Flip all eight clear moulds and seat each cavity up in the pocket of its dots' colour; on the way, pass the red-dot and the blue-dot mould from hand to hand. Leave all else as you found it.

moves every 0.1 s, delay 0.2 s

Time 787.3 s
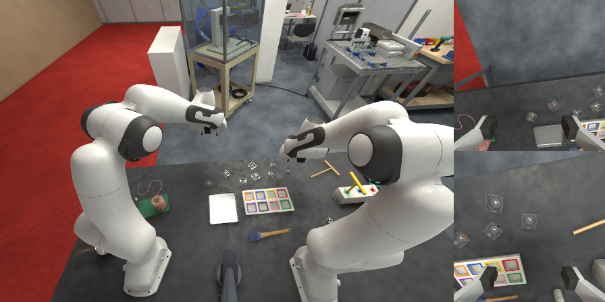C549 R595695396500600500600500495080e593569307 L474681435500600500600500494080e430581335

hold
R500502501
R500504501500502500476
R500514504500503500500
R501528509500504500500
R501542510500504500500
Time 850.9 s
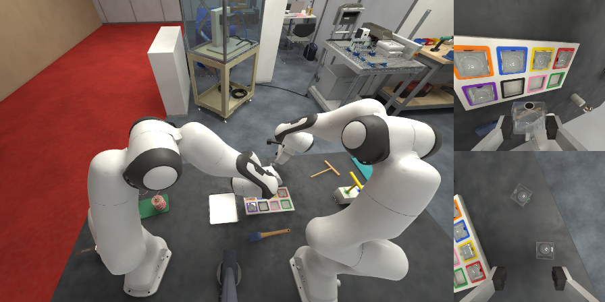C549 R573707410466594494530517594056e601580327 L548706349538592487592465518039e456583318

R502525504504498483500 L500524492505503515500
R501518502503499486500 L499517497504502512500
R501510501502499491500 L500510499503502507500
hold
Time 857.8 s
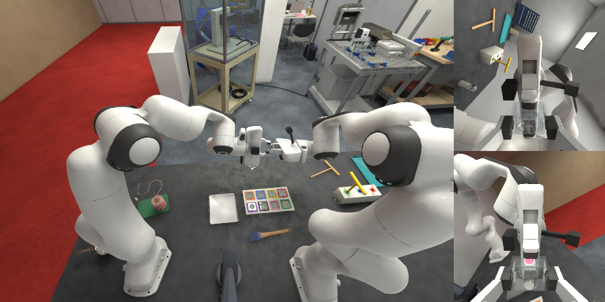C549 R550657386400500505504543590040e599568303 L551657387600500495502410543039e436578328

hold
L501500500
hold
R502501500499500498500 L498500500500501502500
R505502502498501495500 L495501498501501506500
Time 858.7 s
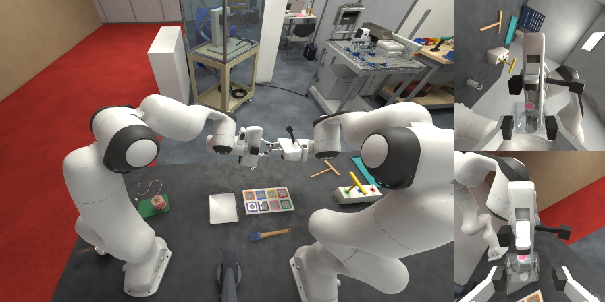C549 R552658388401508506509546589059e597567301 L549657386599509494510410542039e436576325

R499520535493504482500 L503519455504505518490
R498524535494504481500 L502523458504504518490
R496526534494504481500 L504525457503504518500
R494529532494505481500 L507528457503503518500
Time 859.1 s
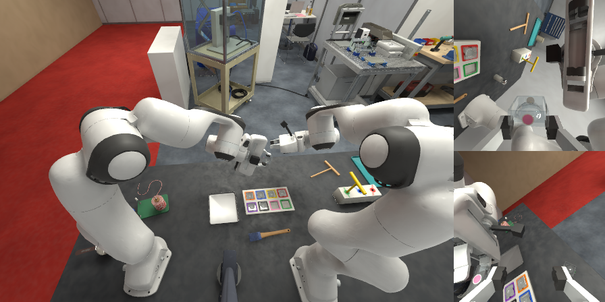C549 R554664400407535510527548583057e598568304 L547664371594533490535414538039e436572316

R492531529495505481500 L510530461503503518500
R490532525495504481500 L511533465503503518500
R489534519495504481500 L512534470503503518500
R488536514495504481500 L513535475503503518500
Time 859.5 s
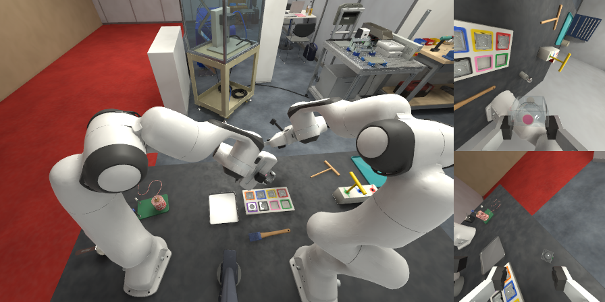C549 R552677414421560511545546577057e602573316 L550676353581558487558425532039e440573312

R487536507495504481500 L513535482503503517500
R487536502495504481500 L514535488504503516500
R487536496496503481500 L514534494504503516500
R487536491496503481500 L514534498504504516500
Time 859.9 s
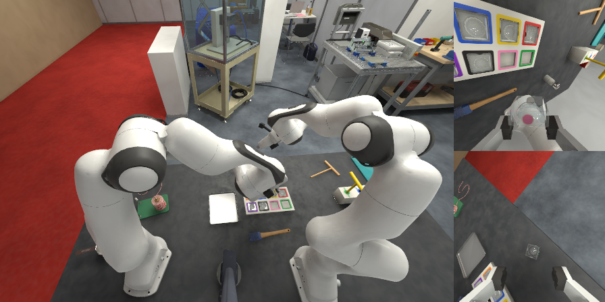C549 R548692421441580508560537571057e599580327 L555691342561578485578444526039e451578315

R488534487496504481500 L513533503504504516500
R490534485496504481500 L511533507505503516500
R491532484497503480500 L508531509505503516500
R493530485497503480500 L506529509505504516500
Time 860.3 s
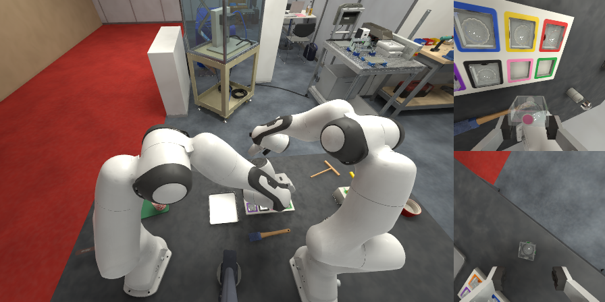C549 R543707418465594504572524565057e588584333 L562706341538591486592465518039e464587312

R495525489498503483500 L503524508505504515500
R499518494499503486500 L501518505504503511500
R500510497499502491500 L500510503503501507500
hold
